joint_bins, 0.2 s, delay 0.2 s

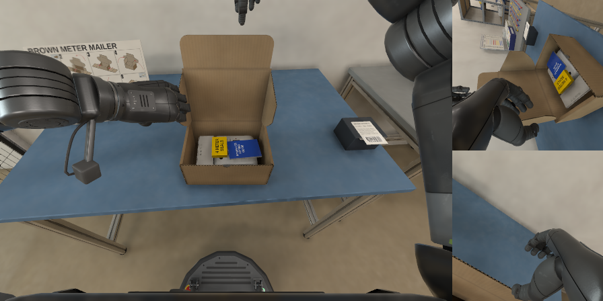R joints 116 10 -77 59 72 -91 47, 596 -34 1277, 4 0 -100, 100 0 4, 63, tips 15 8 125, 21 86 125, 4 86 125, -13 86 121, -27 89 109. L joints 116 64 -95 139 72 -51 -6, 397 136 1122, 65 9 -75, -17 99 -2, 28, tips 15 -25 125, 21 -68 126, 4 -69 126, -12 -68 122, -27 -71 109. Torso joints 311. Base. Head 0 50. Camera 83 2 1396, 62 0 -78, 0 -100 0

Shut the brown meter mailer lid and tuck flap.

123 126 126 127 126 132 132 166 128 128 128 128 128 128 128 128 128 128 128 128 128 128 128 118 122 124 117 118 136 123 75 128 128 128 128 128 128 128 128 128 128 128 128 128 128 128 128 128 128 128 128 128
